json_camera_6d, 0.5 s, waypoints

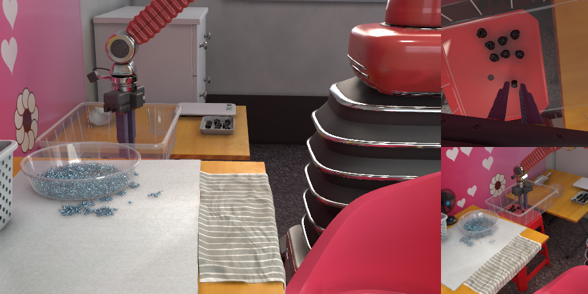R -246 11 1438, -1 95 31, 36 -28 89, 22. Camera 504, 1 -95 -31
{"arm": {"position": [-0.246, 0.011, 1.438], "rotation": [-0.931, -0.118, 0.344, 0.364, -0.282, 0.888], "gripper": 0.022}}

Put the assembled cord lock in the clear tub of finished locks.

{"arm": {"position": [-0.246, -0.083, 1.407], "rotation": [-0.931, -0.121, 0.343, 0.364, -0.280, 0.888], "gripper": 0.070}}
